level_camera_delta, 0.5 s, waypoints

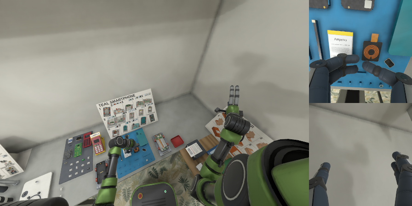R 470 433 457, 34 -20 92, -33 -94 -8, 126, tips 0 -75 146, 12 74 147, -12 74 147. L -186 902 302, 1 100 1, 91 -1 42, 5, tips 0 12 129, 12 -11 131, -12 -11 131. Base. Camera 1707, 0 73 68, 100 0 0

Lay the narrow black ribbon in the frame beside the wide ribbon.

R500500500500500500500t500500500i500500500m500500500 L393520474503500494501t500500500i500500500m500500500 B500500500
